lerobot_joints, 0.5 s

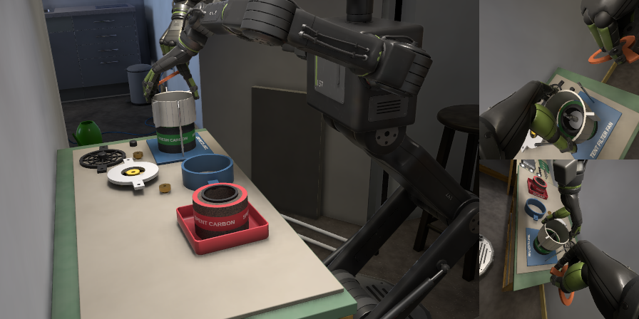R joints 99 76 -72 107 113 -80 -20, 415 -300 196, 0 -1 -100, 57 82 -1, 5, tips 15 31 125, 17 56 127, 7 45 63, -10 43 56, -22 42 51. L joints 114 0 -99 86 81 -64 68, 477 -154 158, 0 -3 -100, -91 42 -1, 96, tips 15 17 121, 21 -106 124, 4 -104 126, -12 -100 122, -28 -101 104. Torso joints 333. Base. Camera 672 1103 486, -26 -89 -38, -95 30 -4
{"right_j1.pos": 98.6, "right_j2.pos": 75.7, "right_j3.pos": -72.3, "right_j4.pos": 107.1, "right_j5.pos": 112.7, "right_j6.pos": -79.9, "right_j7.pos": -19.9, "right_grip.pos": 5, "right_thumb_x.pos": 15.3, "right_thumb_y.pos": 30.7, "right_thumb_z.pos": 124.7, "right_index_x.pos": 16.5, "right_index_y.pos": 56.5, "right_index_z.pos": 126.6, "right_middle_x.pos": 6.6, "right_middle_y.pos": 44.9, "right_middle_z.pos": 62.7, "right_ring_x.pos": -9.8, "right_ring_y.pos": 42.7, "right_ring_z.pos": 55.7, "right_little_x.pos": -21.7, "right_little_y.pos": 41.5, "right_little_z.pos": 50.7, "left_j1.pos": 113.9, "left_j2.pos": 0.1, "left_j3.pos": -99.0, "left_j4.pos": 86.0, "left_j5.pos": 80.5, "left_j6.pos": -64.0, "left_j7.pos": 68.2, "left_grip.pos": 100, "left_thumb_x.pos": 14.8, "left_thumb_y.pos": 16.9, "left_thumb_z.pos": 120.7, "left_index_x.pos": 21.3, "left_index_y.pos": -105.8, "left_index_z.pos": 124.1, "left_middle_x.pos": 4.2, "left_middle_y.pos": -104.4, "left_middle_z.pos": 125.9, "left_ring_x.pos": -12.4, "left_ring_y.pos": -100.5, "left_ring_z.pos": 122.2, "left_little_x.pos": -28.0, "left_little_y.pos": -100.6, "left_little_z.pos": 104.3, "t1.pos": 333.4, "forward.pos": 0.0, "left.pos": 0.0, "turn_left.pos": 0.0}

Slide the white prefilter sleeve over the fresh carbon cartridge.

{"right_j1.pos": 98.7, "right_j2.pos": 75.6, "right_j3.pos": -72.3, "right_j4.pos": 107.1, "right_j5.pos": 112.8, "right_j6.pos": -80.0, "right_j7.pos": -19.8, "right_grip.pos": 0, "right_thumb_x.pos": 16.0, "right_thumb_y.pos": 45.6, "right_thumb_z.pos": 120.3, "right_index_x.pos": 18.8, "right_index_y.pos": 40.7, "right_index_z.pos": 120.7, "right_middle_x.pos": 6.5, "right_middle_y.pos": 44.6, "right_middle_z.pos": 63.2, "right_ring_x.pos": -9.9, "right_ring_y.pos": 42.9, "right_ring_z.pos": 55.4, "right_little_x.pos": -21.3, "right_little_y.pos": 41.6, "right_little_z.pos": 50.8, "left_j1.pos": 110.8, "left_j2.pos": -0.5, "left_j3.pos": -103.1, "left_j4.pos": 88.2, "left_j5.pos": 75.5, "left_j6.pos": -60.8, "left_j7.pos": 73.3, "left_grip.pos": 96, "left_thumb_x.pos": 13.8, "left_thumb_y.pos": 4.8, "left_thumb_z.pos": 123.7, "left_index_x.pos": 20.3, "left_index_y.pos": -96.8, "left_index_z.pos": 127.0, "left_middle_x.pos": 4.4, "left_middle_y.pos": -99.7, "left_middle_z.pos": 126.5, "left_ring_x.pos": -12.3, "left_ring_y.pos": -99.3, "left_ring_z.pos": 122.4, "left_little_x.pos": -28.1, "left_little_y.pos": -100.9, "left_little_z.pos": 104.3, "t1.pos": 332.7, "forward.pos": 0.0, "left.pos": 0.0, "turn_left.pos": 0.0}
